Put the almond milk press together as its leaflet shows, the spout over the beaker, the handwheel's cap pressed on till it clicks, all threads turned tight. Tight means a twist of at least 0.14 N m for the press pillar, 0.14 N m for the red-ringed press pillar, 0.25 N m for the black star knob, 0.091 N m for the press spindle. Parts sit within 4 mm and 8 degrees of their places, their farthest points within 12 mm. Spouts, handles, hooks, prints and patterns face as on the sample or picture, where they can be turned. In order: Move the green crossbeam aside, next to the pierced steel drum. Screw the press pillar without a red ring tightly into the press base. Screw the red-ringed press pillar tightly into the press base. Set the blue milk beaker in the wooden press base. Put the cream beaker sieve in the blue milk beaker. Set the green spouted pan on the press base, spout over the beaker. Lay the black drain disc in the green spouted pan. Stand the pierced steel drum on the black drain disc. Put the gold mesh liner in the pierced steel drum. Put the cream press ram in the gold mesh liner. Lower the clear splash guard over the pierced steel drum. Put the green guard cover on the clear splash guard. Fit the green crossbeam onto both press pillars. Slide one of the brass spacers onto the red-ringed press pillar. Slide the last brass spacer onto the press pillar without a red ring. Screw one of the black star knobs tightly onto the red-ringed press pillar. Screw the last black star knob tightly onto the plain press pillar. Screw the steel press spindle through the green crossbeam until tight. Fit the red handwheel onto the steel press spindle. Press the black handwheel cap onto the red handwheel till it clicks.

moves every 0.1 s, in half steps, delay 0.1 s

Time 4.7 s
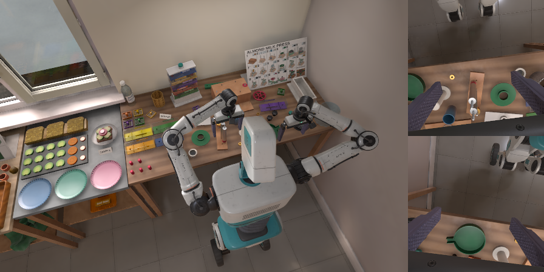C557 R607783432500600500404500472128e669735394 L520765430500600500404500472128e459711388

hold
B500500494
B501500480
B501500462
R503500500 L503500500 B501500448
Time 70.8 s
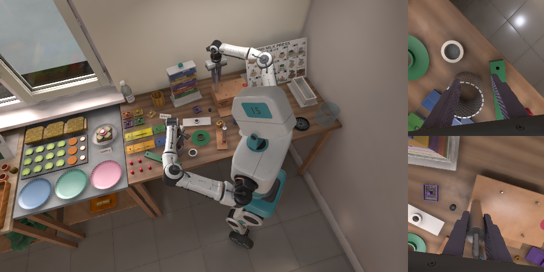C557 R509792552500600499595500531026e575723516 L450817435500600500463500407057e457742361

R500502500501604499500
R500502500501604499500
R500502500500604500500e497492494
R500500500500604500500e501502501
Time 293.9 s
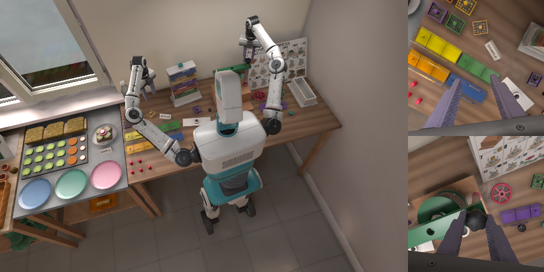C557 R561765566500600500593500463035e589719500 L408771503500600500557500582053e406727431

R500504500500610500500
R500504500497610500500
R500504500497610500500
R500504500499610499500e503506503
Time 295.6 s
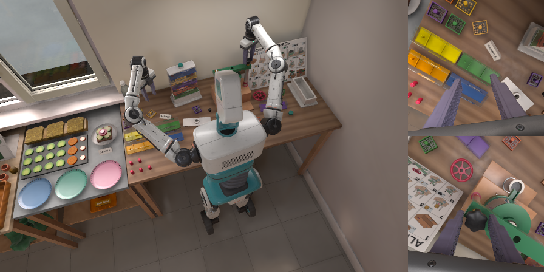C557 R561766566500600500424500436045e589719500 L408772503500600500557500582053e406726431

R500500500500408500500
R500500500500392500500
R500500500500390500500
R500500500500390500500
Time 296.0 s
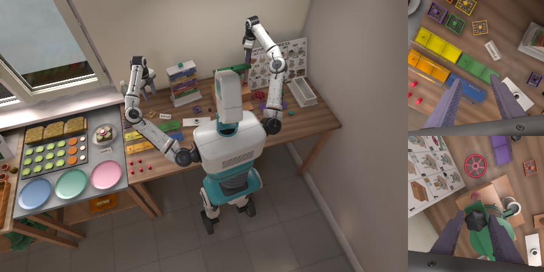C557 R561766566500600500478500402045e589720500 L408772503500600500557500582053e406726431

R500500500500390500500
R500500500500390500500
R500500500500390500500
R500500500500390500500e500502500
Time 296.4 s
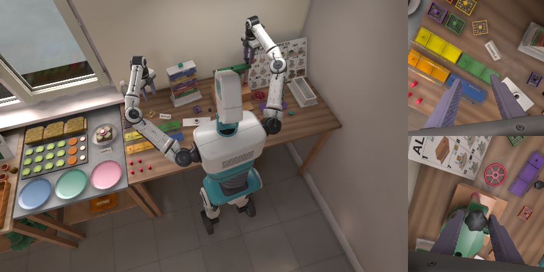C557 R561766566500600500557500418045e590722501 L408772503500600500557500582053e406726431

R500500500500390500500
R500500500500388500500
R500502500500388500500
R500500500500390500500
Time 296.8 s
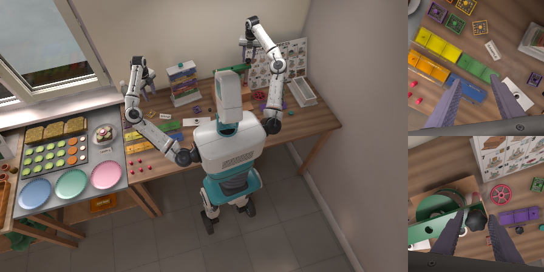C557 R561766566500600500599500488045e590723502 L408772503500600500557500582053e406727431

R500500500500390500500
R500500500499390501500
R500500500499390501500
R500500500500390500500e501500499
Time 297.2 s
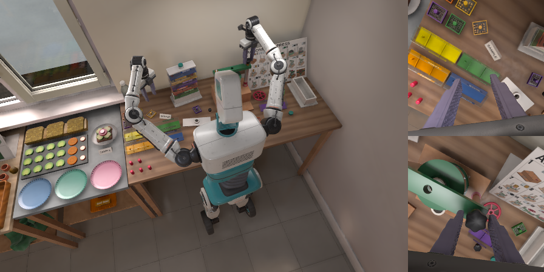C557 R561766566500600499576500565045e591724503 L408772503500600500557500582053e406727431

R500500500500390500500
R500500500500390500500
R500500500500390500500
R500500500500390500500
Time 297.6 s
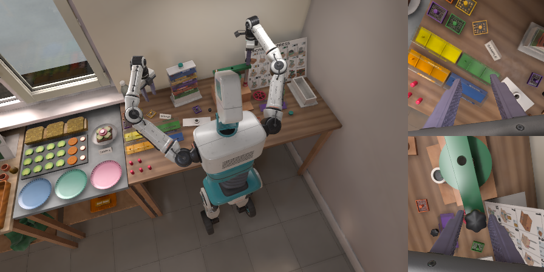C557 R561766566500600500502500600045e591725503 L408772503500600500557500582053e406727431

R500500500500390500500
R500500500500390500500
R500500500500390500500
R500502500500390500500
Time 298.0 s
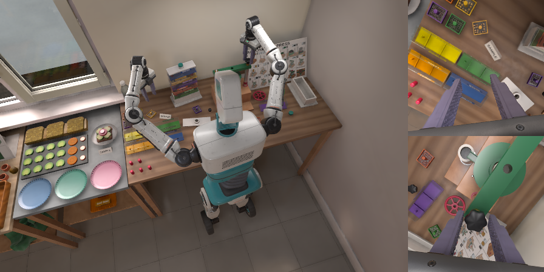C557 R561766566500600500421500561045e592727504 L408772503500600500557500582053e406727431

R500500500500390500500e499498501
R500500500500390500500
R500500500500398500500
R500502500499436499500
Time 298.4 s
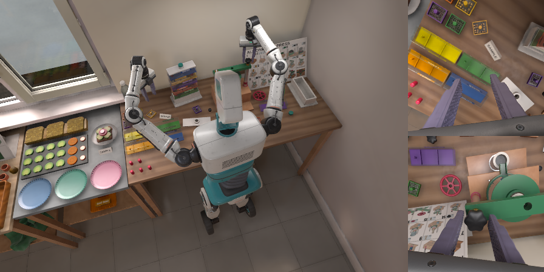C557 R561766566500600500400500494045e592727504 L408772503500600500557500582053e406727431

R500500500500476500500
R500500500500496500500
R500498500500502500485
R500500500
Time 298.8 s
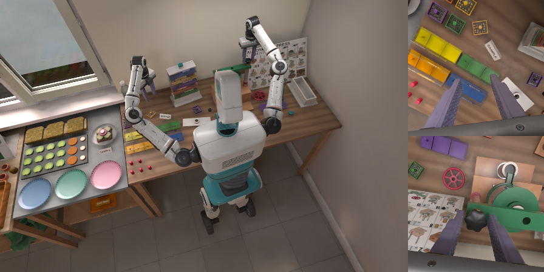C557 R561766566500600500403500474045e592727504 L408772503500600500557500582053e406727431

R500500500500500500500
hold
hold
hold
R500500500500500500493
R500500500500500500504
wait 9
R500500500500544500500
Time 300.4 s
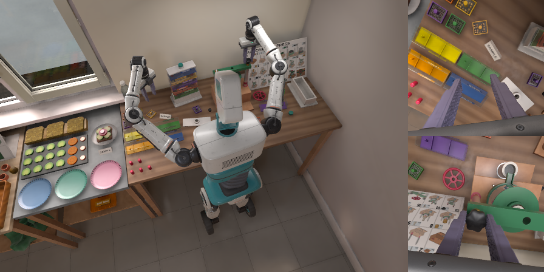C557 R561766566500600500403500475035e592727504 L408772503500600500557500582053e406727431

R500500500500588500500
R500500500500602500500
R500500500500604500500
R500500500500604500500e499490496
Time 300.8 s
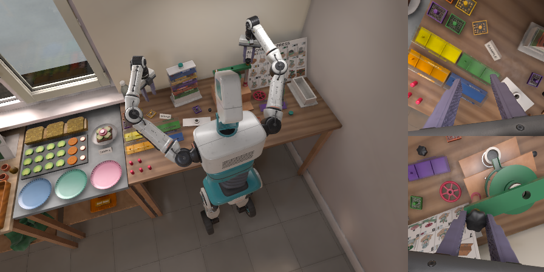C557 R561766566500600500410500544035e592727504 L408772503500600500557500582053e406727431

R500500500500604500500
R500500500500604500500
R500500500500604500500
R500500500500604500500
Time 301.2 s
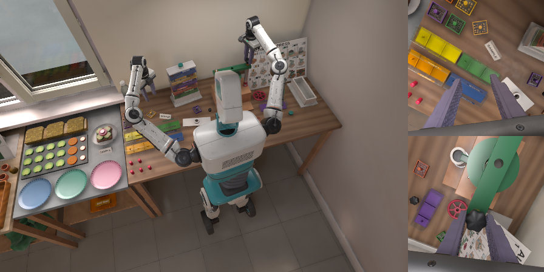C557 R561766566500600500459500591035e592726503 L408772503500600500557500582053e406727431

R500500500500604500500
R500500500500604500500
R500500500500604500500
R500500500500604500500
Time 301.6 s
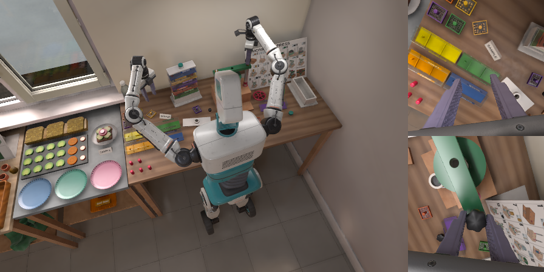C557 R561766566500600500545500590035e592725503 L408772503500600500557500582053e406727431

R500500500500604500500e494488497
R500500500500604500500
R500500500500604500500
R500500500500604500500
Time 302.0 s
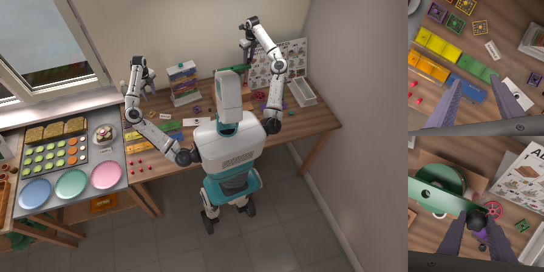C557 R561766566500600500595500532035e591723502 L408772503500600500557500582053e406727431

R500500500500604500500
R500500500500604500500
R500500500500604500500
R500500500500604500500
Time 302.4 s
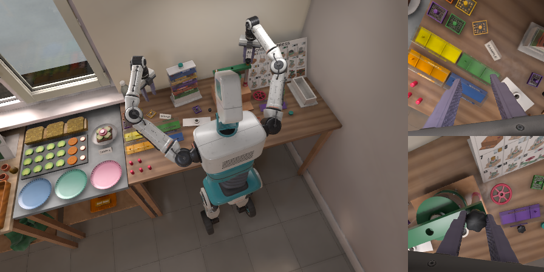C557 R561766566500600500593500464035e591723502 L408772503500600500557500582053e406727431

R500500500500604500500
R500500500500604500500e493490495
R500500500500604500500
R500500500500604500500
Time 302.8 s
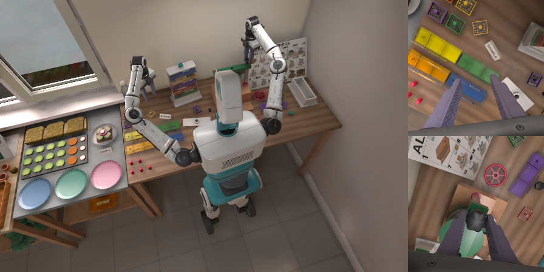C557 R561766566500600500541500409035e590722501 L408772503500600500557500582053e406727431

R500500500500604500500
R500500500500604500500
R500500500500604500500
R500500500500604500500
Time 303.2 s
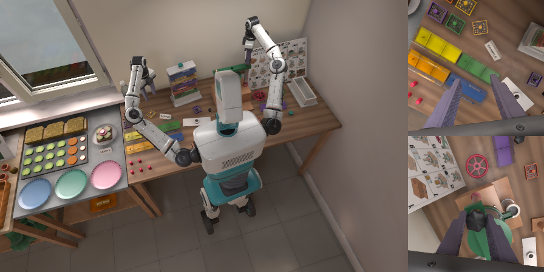C557 R561766566500600500464500407035e590720500 L408772503500600500557500582053e406727431

R500500500500596500510
R500500500500560500500
R500500500500522500500
hold
